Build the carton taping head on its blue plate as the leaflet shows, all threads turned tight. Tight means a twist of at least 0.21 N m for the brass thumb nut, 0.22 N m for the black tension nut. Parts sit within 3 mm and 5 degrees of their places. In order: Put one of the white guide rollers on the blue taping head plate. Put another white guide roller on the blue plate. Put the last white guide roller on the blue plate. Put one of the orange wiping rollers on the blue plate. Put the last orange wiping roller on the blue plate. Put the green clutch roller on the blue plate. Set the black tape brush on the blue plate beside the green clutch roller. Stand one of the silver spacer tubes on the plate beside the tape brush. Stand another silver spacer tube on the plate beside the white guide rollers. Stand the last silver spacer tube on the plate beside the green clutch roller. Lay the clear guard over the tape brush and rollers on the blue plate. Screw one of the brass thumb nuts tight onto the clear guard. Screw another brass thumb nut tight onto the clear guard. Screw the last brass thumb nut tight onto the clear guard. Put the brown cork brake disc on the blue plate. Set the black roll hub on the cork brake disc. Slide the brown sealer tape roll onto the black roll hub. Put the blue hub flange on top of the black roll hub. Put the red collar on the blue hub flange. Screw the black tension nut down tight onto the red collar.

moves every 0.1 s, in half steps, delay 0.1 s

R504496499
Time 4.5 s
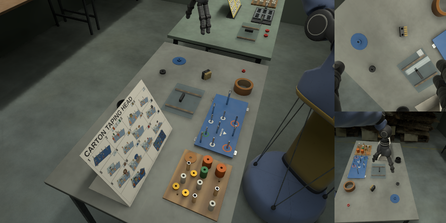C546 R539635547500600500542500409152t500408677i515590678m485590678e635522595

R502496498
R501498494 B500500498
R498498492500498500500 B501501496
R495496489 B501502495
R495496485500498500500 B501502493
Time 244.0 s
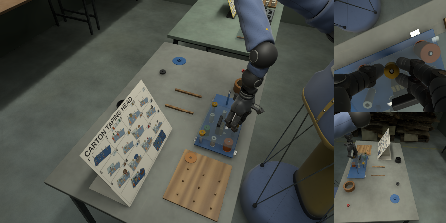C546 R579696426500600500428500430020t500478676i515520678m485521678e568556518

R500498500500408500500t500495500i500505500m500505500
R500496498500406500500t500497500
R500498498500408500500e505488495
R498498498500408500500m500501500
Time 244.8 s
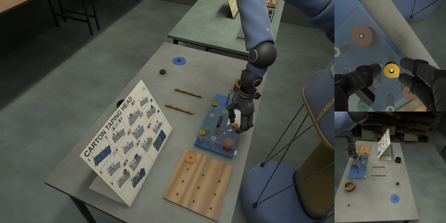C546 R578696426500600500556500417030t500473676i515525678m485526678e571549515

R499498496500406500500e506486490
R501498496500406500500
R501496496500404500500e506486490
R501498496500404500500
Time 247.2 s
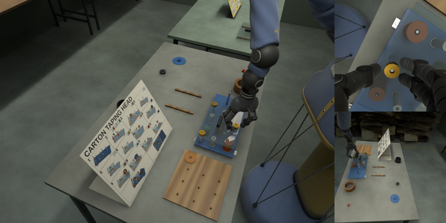C546 R579696426499600501401500487030t500473676i515525678m485526678e581529498

hold
hold
R501498496t500504501i500495500m500494500
R501498496500502500500
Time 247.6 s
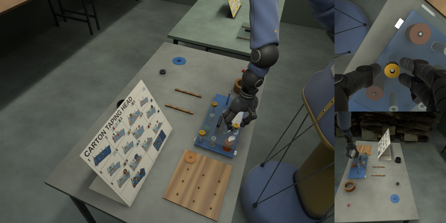C546 R579696426500600501401500487029t500474677i515525678m485525679e581529498

Rt500505500i500495500m500494500
R502498500500504500500t500506500i500495500m500499500
R502498500500508500500t500506500i500495500
R502498498500514500500t500501500i500499500m500497499
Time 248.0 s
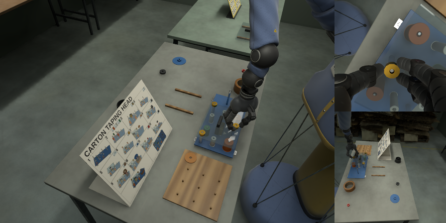C546 R579696426500600500400500490019t500479677i515520679m485522679e581529499

R502498498502530500500t500505497i500496498m500492497e498504498
R501500496502550500500t500510495i500492496m500489496
R501498496500570502500t500514494i500489496m500487496
R501498496500586502500e491514514
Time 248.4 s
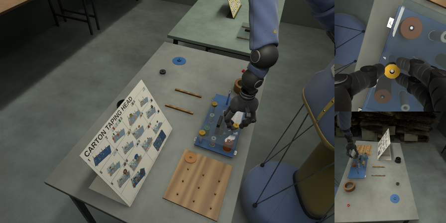C546 R579696425500600501403500526016t500480676i515518678m485520678e580531500

R501498496500594500500m500489497
R501496496500594500500i500491497e489518515
R499498496500594502500
R499498496500594502500e488518513
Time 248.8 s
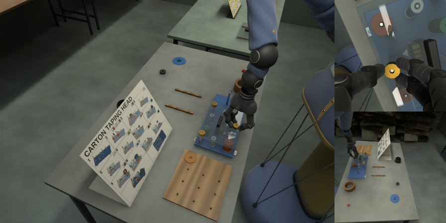C546 R579696425500600501444499583016t500480676i515518678m485519678e577534502

R499498496500594500500
R499498496500594500500e491520516
R500498498500594500500
R500498498500594500500e491518514
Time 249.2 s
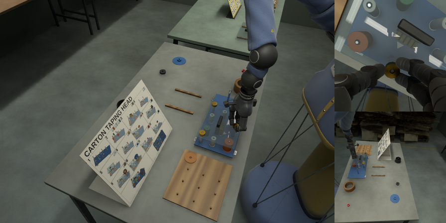C546 R578696425500600501512499599016t500480676i515519678m485519678e576538506

R500498498500594500500
R500498498502594502500
R500498498502594502500e492516512
R500498498500594502500
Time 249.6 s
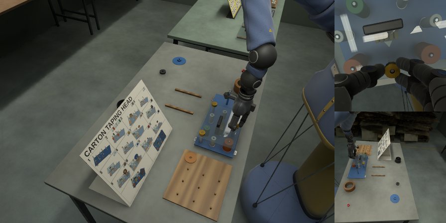C546 R578696425500600501574499567016t500480676i515519678m485520678e574541508

R502498498500594500500e494516518
R502498500500594500500
R502498500500594502500
R502498500500594502500e491520516
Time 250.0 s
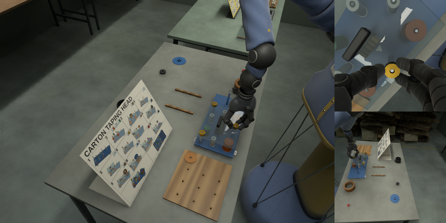C546 R577696426500600501599500511016t500480676i515519678m485519678e573543510

R502498500500594500500
R502498500500594500500e495518513
R502498498500594502500
R503498497502594502500
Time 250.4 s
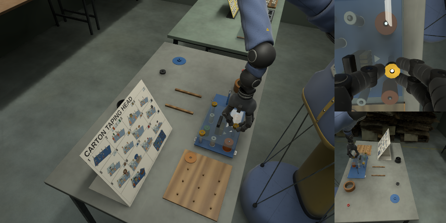C546 R578696426500600500577501436016t500480676i515519678m485519678e571548514

R503498497500594500500e495518513
R503498497500594500500
R503498497500594500500e494516511
R503498497500594500500
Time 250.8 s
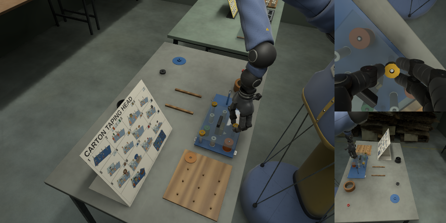C546 R578696427500600500515500401016t500480676i515518678m485519678e569551516

R503498497502594502500
R503498495502594502500e493514508
R503498495500594500500
R503498495500594500500e495516513
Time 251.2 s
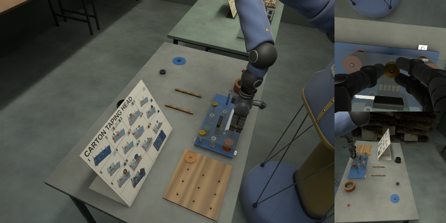C546 R579696426500600501447500415016t500480676i515518678m485518678e568555518

R503498495500582500500
R503498495500546500500
R502498498500514500500
hold
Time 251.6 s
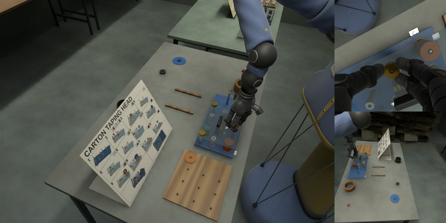C546 R579696426500600500419500442016t500480676i515518678m485518678e567557519

hold
Rt500509497i500494498m500494498
R502498498500496500500t500502499i500499499m500499499
R502498498500488500500t500499500i500501500m500501500
R502498498500476500500t500498500i500502500m500502500
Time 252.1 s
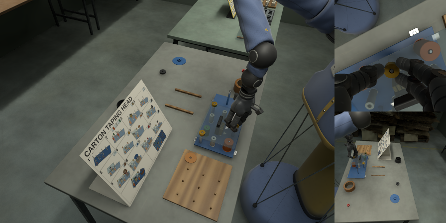C546 R579696426500600500421500438018t500478677i515519678m485519678e567557519

R502498498500448500500t500497500i500503500m500503500e505490495
R502498500500422500500t500495500i500505500m500506500
R500496500500410500500i500505500
R498496498500408500500e505486497
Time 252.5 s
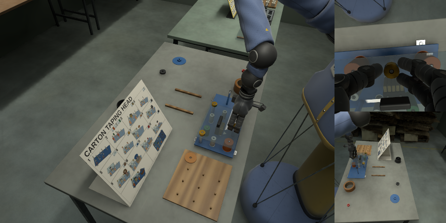C546 R579696426500600500463500407028t500474677i515524678m485525678e568555518

R498498498500408500500m500501500
R500498498500408500500e507484492
R500498498500406500500
R499498496500406500500
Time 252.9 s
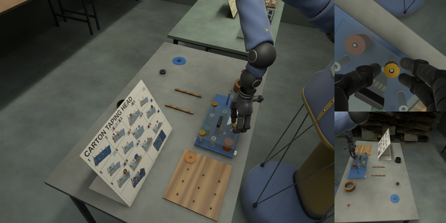C546 R578696426500600501532501405030t500473677i515525678m485526678e570551516

R500498498500408500500e505488493
R500498498500408500500
R501498496500408500500e507486492
R501498494500406500500
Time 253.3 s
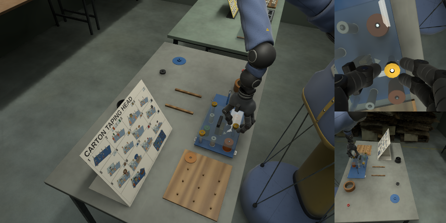C546 R578696426500600501586500448030t500473677i515525678m485526678e571547513

R501498496500404500500e506486490
R501498496500404500500
R501498496500404500500e504488491
R503498495500404500500e506484490
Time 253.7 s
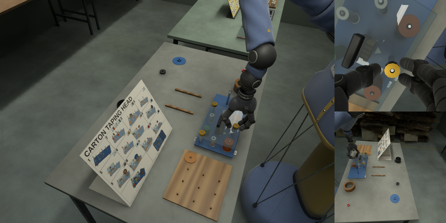C546 R577696426500600501598500519030t500473677i515525678m485526678e572544510

R503498495500402500500
R503498495500404500500e507486492
R503498495500404498500e508484490
R505496497500402498500
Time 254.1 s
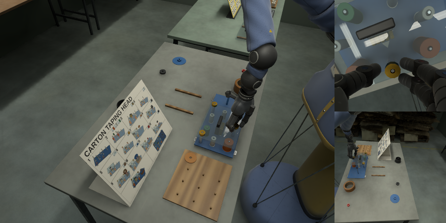C546 R578696425500600501560499580030t500473677i515525678m485526678e574540507

R503496497500404500500e507486492
R503498497498404500500e508484490
R506500499500404500500
R506498499500402500500e506488490
